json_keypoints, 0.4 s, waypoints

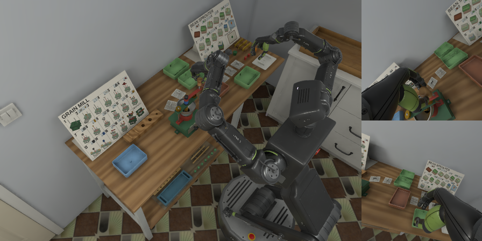R 436 -311 318, 3 26 -97, 98 -17 -1, 26, tips 15 26 124, 24 67 125, 6 67 125, -10 40 66, -22 39 60. L 562 7 293, 0 6 -100, -100 -1 0, 22, tips 15 -27 124, 24 -64 125, 6 -63 125, -10 -43 56, -22 -42 51. Base. Camera -39 780 1287, 41 -42 -81, -73 -68 -1
{"right": {"points": [431.4, -341.8, 434.0, 413.1, -306.9, 318.3, 458.2, -314.8, 317.8], "thumb": [14.8, 26.3, 124.3], "index": [24.0, 67.1, 125.2], "middle": [6.3, 67.0, 125.0], "ring": [-9.8, 39.9, 66.0], "little": [-21.6, 38.6, 59.5]}, "left": {"points": [562.0, 0.2, 412.6, 541.0, 7.2, 292.8, 583.0, 7.6, 292.8], "thumb": [15.3, -26.9, 124.0], "index": [23.8, -64.4, 125.5], "middle": [6.3, -63.3, 124.8], "ring": [-10.4, -43.3, 55.7], "little": [-22.0, -41.7, 50.9]}, "base": [0.0, 0.0, 0.000]}

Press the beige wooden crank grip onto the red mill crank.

{"right": {"points": [431.1, -340.5, 434.4, 412.8, -305.7, 318.8, 457.8, -313.6, 318.3], "thumb": [14.8, 25.5, 124.5], "middle": [6.8, 67.2, 125.0], "ring": [-9.8, 39.8, 65.9], "little": [-21.4, 38.5, 59.5]}, "left": {"points": [563.3, -3.4, 409.1, 550.5, 3.2, 289.2, 577.4, 3.5, 289.3], "thumb": [17.2, -46.0, 118.1], "index": [22.3, -54.1, 122.2], "middle": [6.0, -55.2, 121.7], "ring": [-10.7, -43.0, 55.5], "little": [-21.5, -41.5, 51.1]}, "base": [0.1, 0.0, 0.000]}
